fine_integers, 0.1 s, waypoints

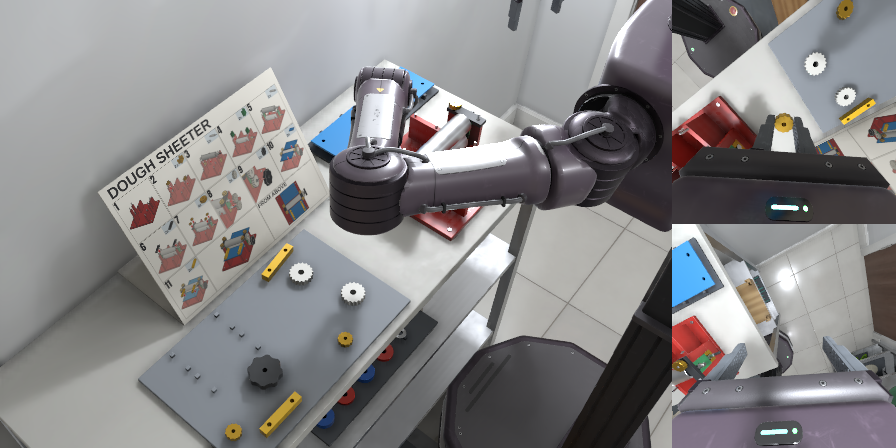R 446 -375 217, 0 0 -100, -33 -94 1, 110. L 400 234 149, 0 0 -100, 62 78 1, 26. Base. Camera -117 969 1206, 41 -48 -77, -77 -64 0
44570,-37523,21725,30928,-5226,-56,11000,40029,23413,14878,10349,29636,92,2575,0,0,0

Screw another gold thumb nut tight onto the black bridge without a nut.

44566,-37551,21716,30932,-5230,-60,11000,40234,13343,16638,10397,29626,99,0,-23,-30,-2
